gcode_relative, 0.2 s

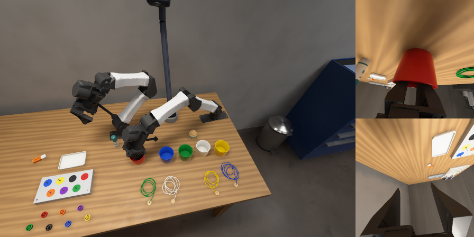R 69 -457 202, -13 -74 -66, 99 -15 -3, 75. L 263 -252 33, 19 -54 -82, 94 34 0, 19. Camera 723 -166 841, -63 19 -75, 26 97 3

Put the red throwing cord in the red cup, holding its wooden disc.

T2 G91 G1 X0.0 Y0.0 Z0.0 A0.1 B0.0 C0.0 S8.5
